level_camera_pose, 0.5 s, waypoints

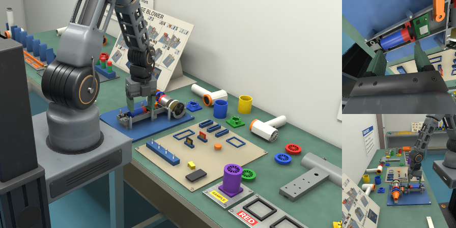R -77 707 1354, 0 100 0, 90 0 43, 65. Base. Camera 787, 2 48 88, 100 -4 0
R481677589500600500590500543065 B500500500

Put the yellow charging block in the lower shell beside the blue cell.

R490677575500600500597500474055
